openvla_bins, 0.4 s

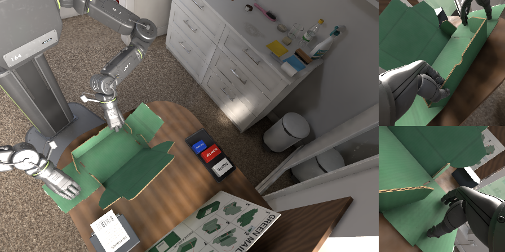R -445 216 789, -20 48 85, 84 53 -10, 70, tips 12 -2 105, 18 80 106, 3 80 105, -11 81 102, -24 81 89. L -324 5 892, -27 39 88, -45 -86 24, 2, tips 13 -27 104, 17 -40 104, 3 -42 103, -11 -39 102, -24 -41 92. Base. Camera 888, 22 -47 -86

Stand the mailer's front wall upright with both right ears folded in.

132 120 110 128 128 128 211 128 129 128 128 128 128 128 128 128 128 128 128 128 128 128 126 132 136 128 128 128 0 129 122 124 126 136 124 129 132 127 128 128 128 128 128 128 128 128 128
